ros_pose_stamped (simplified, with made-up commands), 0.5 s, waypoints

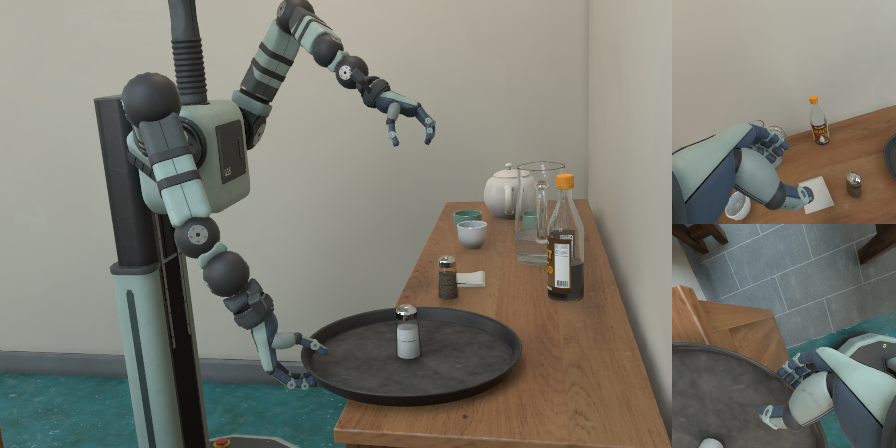R 439 -489 814, 87 29 -40, -38 -12 -92, 41, tips 12 12 104, 18 66 105, 3 66 105, -11 66 102. L 533 -14 1102, 21 -46 -86, -95 -30 -7, 54, tips 12 -6 104, 18 -72 105, 3 -73 105, -11 -73 102. Camera 772 -1502 1295, -26 94 -23, 97 25 -8
right_pose: {position: {x: 0.4386, y: -0.4893, z: 0.8144}, orientation: {x: -0.678, y: 0.491, z: -0.319, w: 0.445}}
right_gripper: {position: 0.0407}
right_thumb: {thumb_x: 0.0122, thumb_y: 0.0124, thumb_z: 0.1044}
right_index: {index_x: 0.0177, index_y: 0.0657, index_z: 0.1049}
right_middle: {middle_x: 0.0032, middle_y: 0.0659, middle_z: 0.1048}
right_ring: {ring_x: -0.0110, ring_y: 0.0662, ring_z: 0.1020}
left_pose: {position: {x: 0.5334, y: -0.0139, z: 1.1017}, orientation: {x: 0.773, y: -0.578, z: 0.229, w: 0.129}}
left_gripper: {position: 0.0539}
left_thumb: {thumb_x: 0.0124, thumb_y: -0.0060, thumb_z: 0.1042}
left_index: {index_x: 0.0178, index_y: -0.0723, index_z: 0.1052}
left_middle: {middle_x: 0.0035, middle_y: -0.0727, middle_z: 0.1051}
left_ring: {ring_x: -0.0107, ring_y: -0.0727, ring_z: 0.1024}

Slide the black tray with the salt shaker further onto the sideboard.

right_pose: {position: {x: 0.4045, y: -0.4464, z: 0.8280}, orientation: {x: -0.740, y: 0.548, z: -0.229, w: 0.316}}
right_gripper: {position: 0.0408}
right_thumb: {thumb_x: 0.0123, thumb_y: 0.0125, thumb_z: 0.1044}
right_index: {index_x: 0.0173, index_y: 0.0657, index_z: 0.1050}
right_middle: {middle_x: 0.0033, middle_y: 0.0654, middle_z: 0.1048}
right_ring: {ring_x: -0.0110, ring_y: 0.0662, ring_z: 0.1019}
left_pose: {position: {x: 0.5335, y: -0.0142, z: 1.1017}, orientation: {x: 0.772, y: -0.578, z: 0.229, w: 0.129}}
left_gripper: {position: 0.0544}
left_thumb: {thumb_x: 0.0122, thumb_y: -0.0058, thumb_z: 0.1041}
left_index: {index_x: 0.0177, index_y: -0.0729, index_z: 0.1054}
left_middle: {middle_x: 0.0035, middle_y: -0.0725, middle_z: 0.1050}
left_ring: {ring_x: -0.0106, ring_y: -0.0728, ring_z: 0.1024}
